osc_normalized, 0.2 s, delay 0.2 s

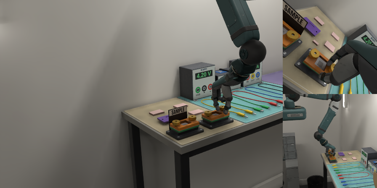R 362 -17 53, 0 0 -100, 99 -11 0, 14, tips 18 27 124, 15 68 126, 7 43 74. Camera -325 759 430, 80 -52 -29, -56 -82 -8

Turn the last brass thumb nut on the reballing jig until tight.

[0.085, -0.097, -0.005, 0.009, 0.004, -0.059, 0.68, 0.000, 0.000, 0.000, 0.000, 0.000, 0.000, 0.000, 0.000, 0.000]
